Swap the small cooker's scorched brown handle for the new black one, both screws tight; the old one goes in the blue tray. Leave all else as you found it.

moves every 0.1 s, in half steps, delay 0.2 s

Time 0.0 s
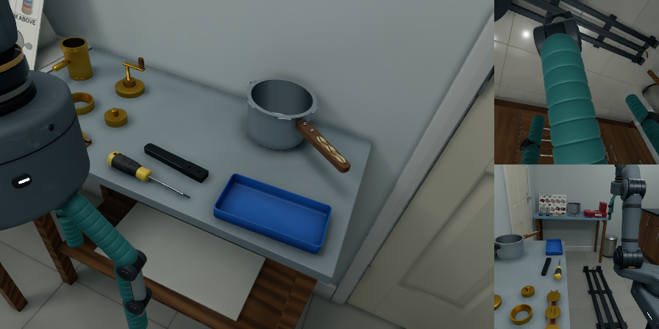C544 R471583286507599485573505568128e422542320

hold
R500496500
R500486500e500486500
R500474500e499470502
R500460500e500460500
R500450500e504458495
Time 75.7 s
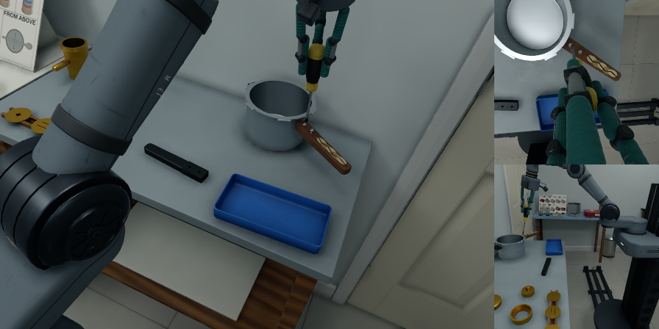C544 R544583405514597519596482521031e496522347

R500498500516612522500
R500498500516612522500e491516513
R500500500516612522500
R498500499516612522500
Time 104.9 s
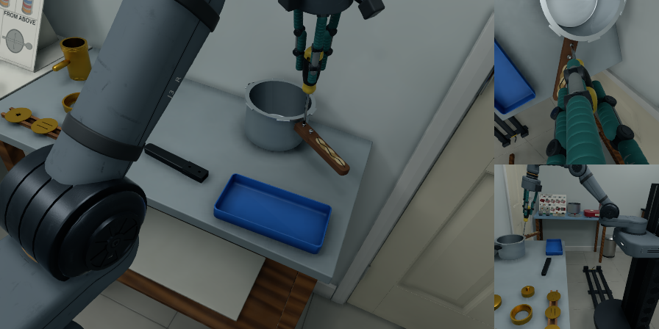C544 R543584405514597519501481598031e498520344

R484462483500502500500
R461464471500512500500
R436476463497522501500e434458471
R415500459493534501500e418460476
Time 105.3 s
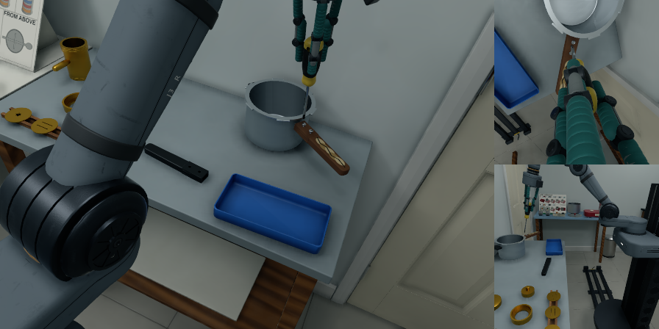C544 R541578402514597518503481598031e497519343

R403524461490542502500
R400536462490546502500
R401538461491546500500
R401536461492546498500
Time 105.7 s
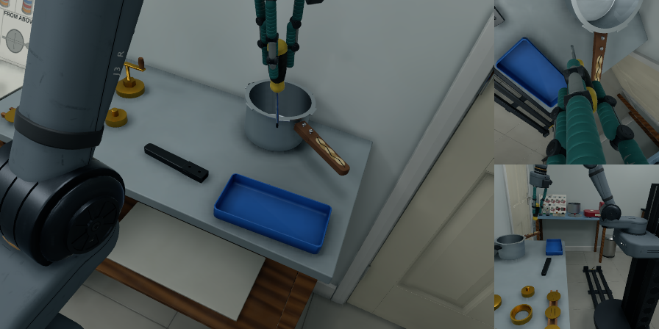C544 R522579394517598511529484594031e481510337

R402536463492544498500
R404538464492544498500
R405540462493544496500
R408542464494544495500
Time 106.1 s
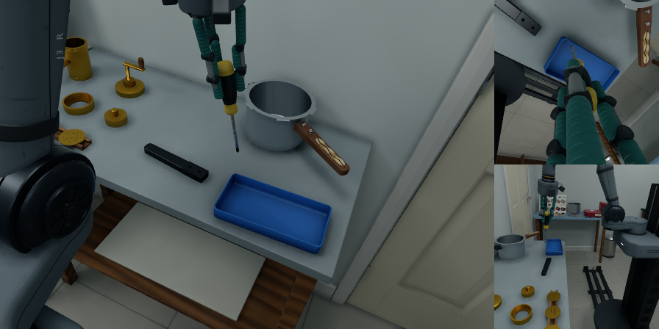C544 R501587386520598500558488580031e465506333

R415546468495540493500
R442554477496528495500
R468556488498514499500
R488550494499506502500
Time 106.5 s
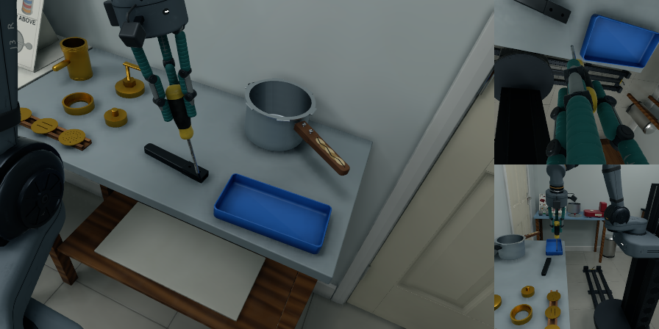C544 R482597379524597490579487560031e452506333

R496540498
R495526502502500501500
R488516505503500504508
R479510510504500509500
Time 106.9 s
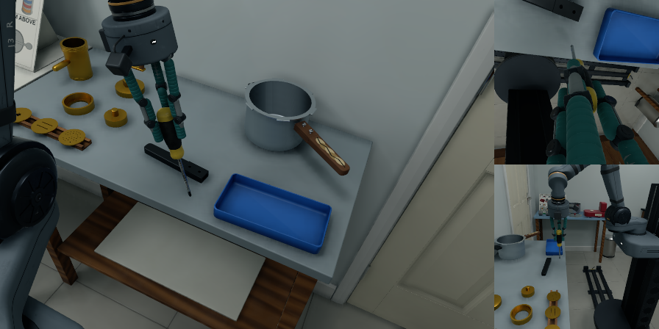C544 R480608379523597488582488556031e451507337

R473508513505500512500
R469510518507500513500
R461516518506500514500
R455526517504500513505
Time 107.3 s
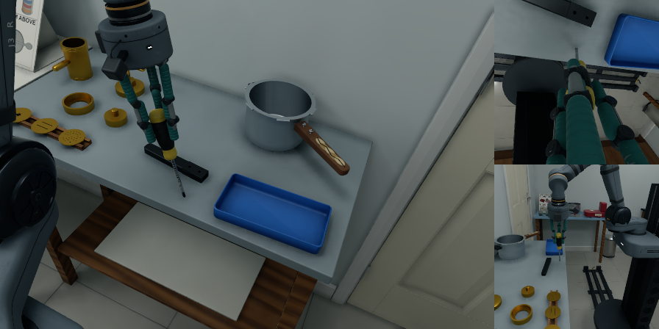C544 R475609381518598491582490556033e451507338

R452532520
R453540521497502501500
R456548520496500491490
R457558518489500478490
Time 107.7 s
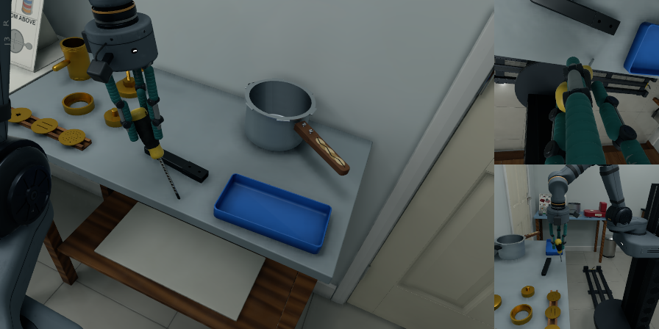C544 R467614385515599492583492556037e448509341

R458566517483500467500
R462574517481500463500
R468576515483500462500
R477572511486498466500
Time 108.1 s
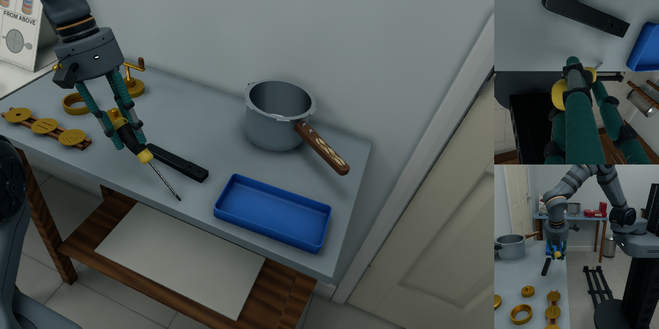C544 R458624389538590480579479558038e435518356

R485566508488498471500
R499556506492498480500
R511544501498498490500
R511530501
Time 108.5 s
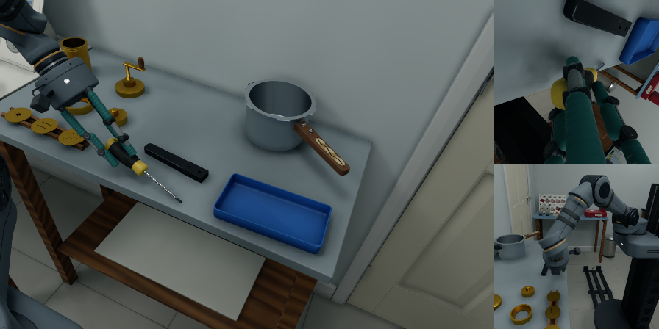C544 R453637391563571467571466562038e418542372

R505520503505498507500
R503512504
hold
hold
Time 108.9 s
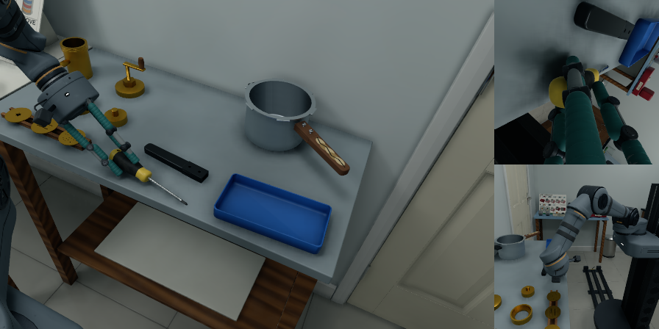C544 R454641391567567467568463563039e415550375

hold
R502504501504502506510
R502502501504502506505
hold
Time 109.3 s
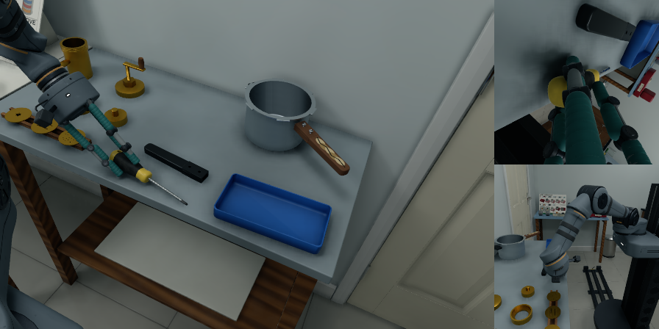C544 R454642391566567468568463563039e415550375

R502498501501500503511
hold
R499498502
hold
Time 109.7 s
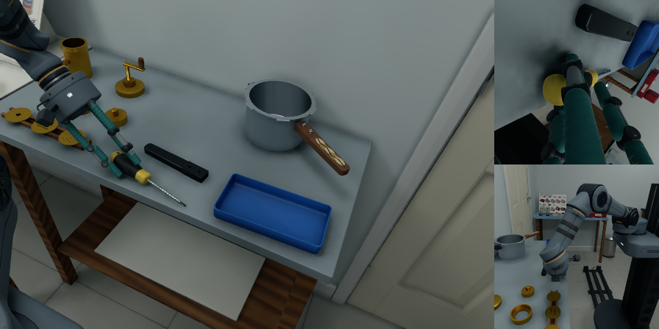C544 R454642391565569468569464562047e416549375

R499496502
R496482503
R492468503
R488452505502500501500
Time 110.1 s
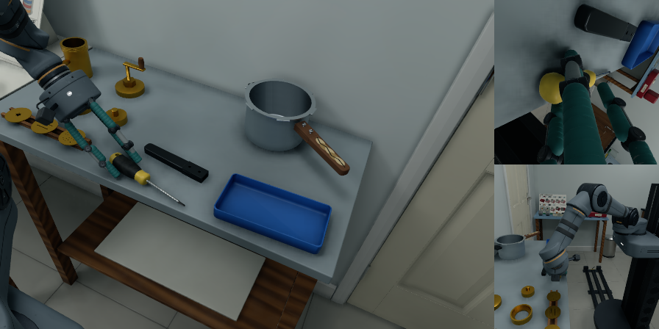C544 R454641391565569468570464562054e416549375

R492442507504504502467
R516440508513514505500
R547446509523526507500
R575458507535536511500
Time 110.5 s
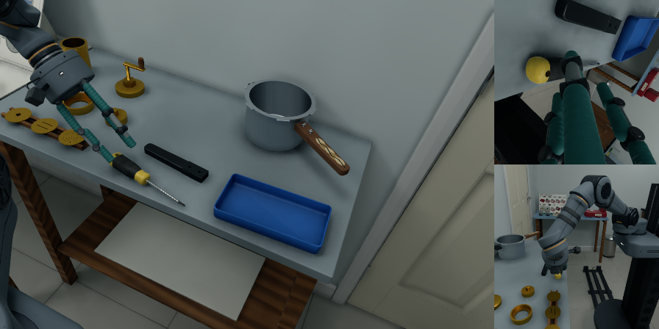C544 R452632392564570468570464561052e417542372

R588472507541542512500
R596480506545546512500e584440458
R597484509549546514500
R595486508551548515500
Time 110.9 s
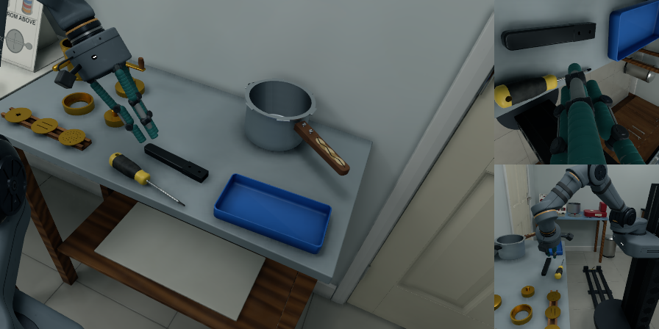C544 R469622394549583474586458527021e432528366

R597488507551548515500
R599490508549548518500
R597490509549550523500
R598490510548550525500
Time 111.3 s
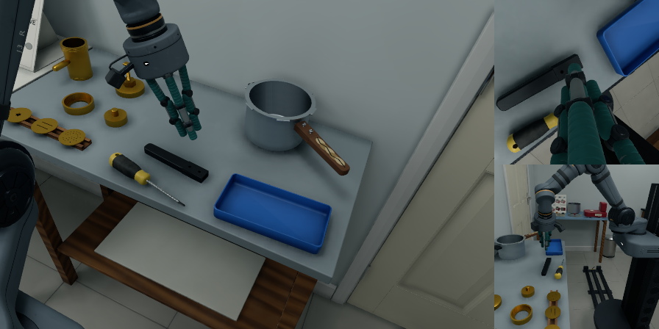C544 R490619396533594493592466479021e449518355

R598490510547550526500
R600490511545550530500
R598492510545550534500
R600494511544548536500
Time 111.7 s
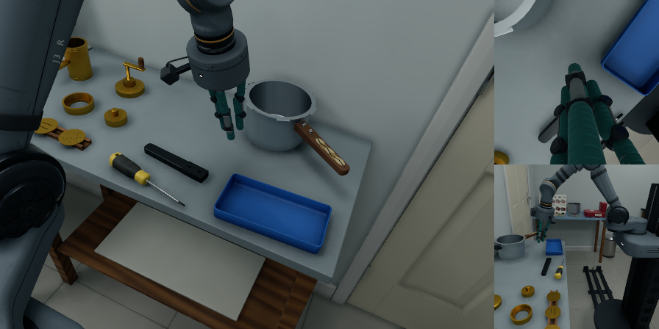C544 R510617397517597518579497439021e467513345

R597494512543544538500
R590496513544542541500
R586498512544538541500
R580502514543534538500
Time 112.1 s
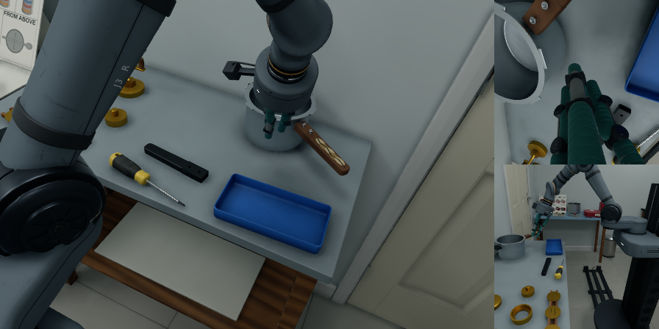C544 R532616399503590544548537421021e489515338

R572504512543530534500
R558504510539524529500
R543500508531516523500
R523500507518508514500
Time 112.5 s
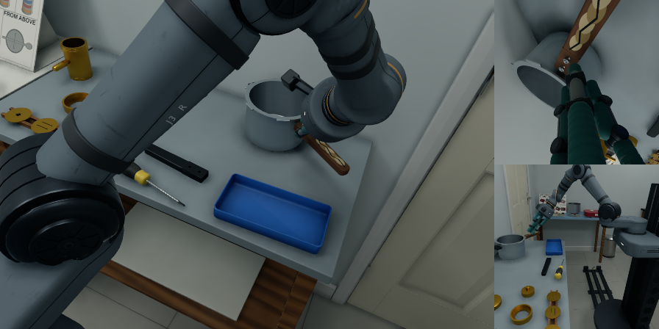C544 R549617400496573569514568428021e509523332

hold
hold
hold
hold
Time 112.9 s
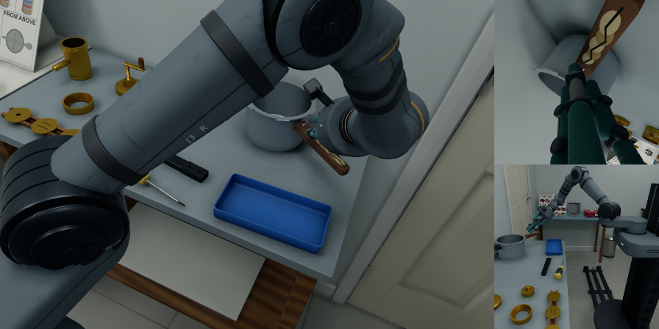C544 R553617401494564576504577436021e518529329

hold
R495506518500500500497
R491514531
R492518529501498498500
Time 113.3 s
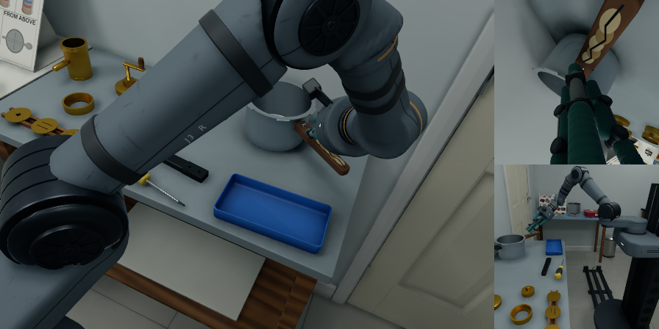C544 R553617401494564576504577436021e518529329

R496516516
R500508504
hold
hold
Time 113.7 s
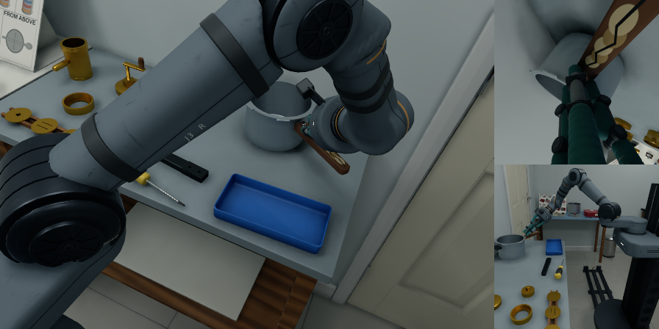C544 R552620406494564577506577436018e518531333

R499504502498500499491
hold
hold
hold
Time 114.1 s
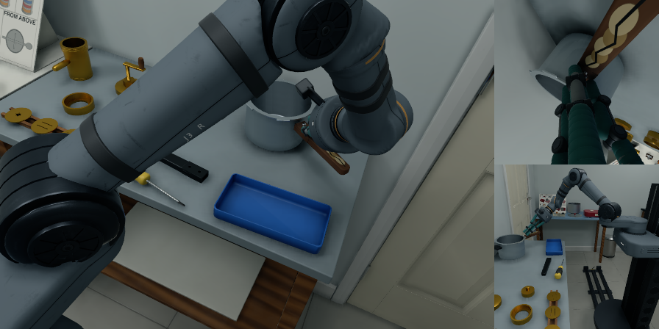C544 R552620406494564576506577436017e518531333

R500502500
hold
hold
R499500502500482500500
R499498502500466500500
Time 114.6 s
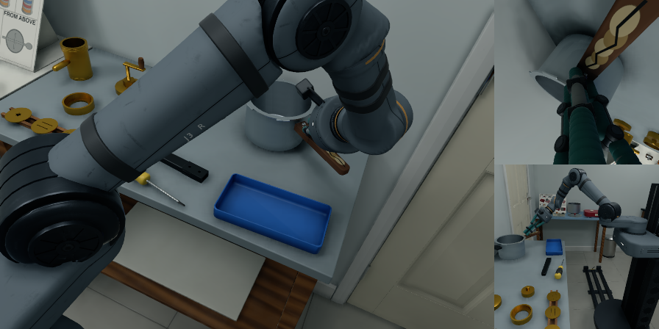C544 R552620406494564576506577436011e518531333

R502498501501474503500
R500494500
R500484500501498498500
R500480500
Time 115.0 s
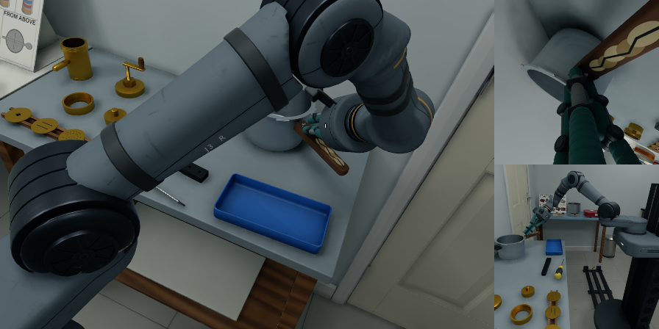C544 R552620407482564574515576437011e524535332

R502486501
R500496500
hold
hold
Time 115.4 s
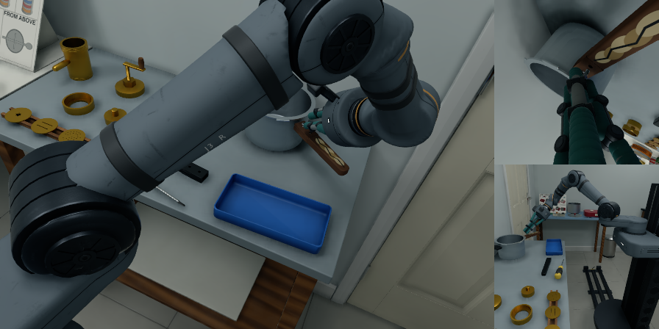C544 R552617407481564574517576438011e523534332

R503490490
R500482478499502502500
R474482459
R439492453
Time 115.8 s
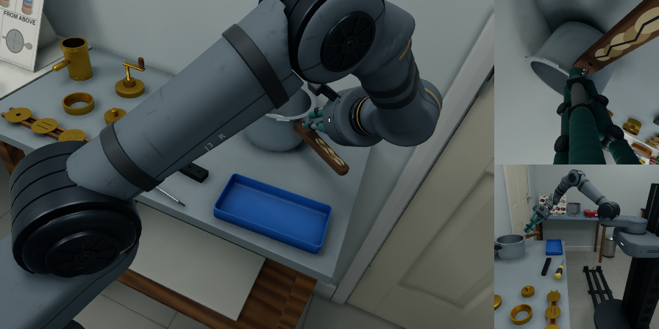C544 R552616405482564574516577438011e523533331

R414508467
R403524484
R401538496e453494517
R402542503e457502523
